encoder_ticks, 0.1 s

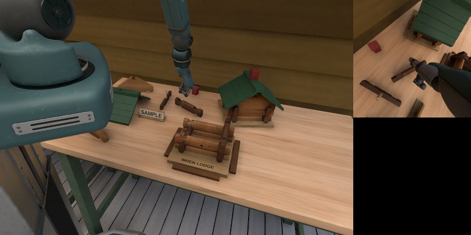R joints -40 60 93 24 85, 443 373 922, -39 46 -80, 59 -54 -60, 0, tips 65 96 80, 24 48 75, 4 53 82. Torso joints 834. Base. Camera 132 -428 1375, 30 76 -57, 93 -35 2
1587,2732,3104,2318,3021,0,65,96,80,24,48,75,4,53,82,834,0,0,2048

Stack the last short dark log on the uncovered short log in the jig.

1582,2752,3082,2349,3114,0,65,96,80,27,51,77,-1,52,81,834,0,0,2048
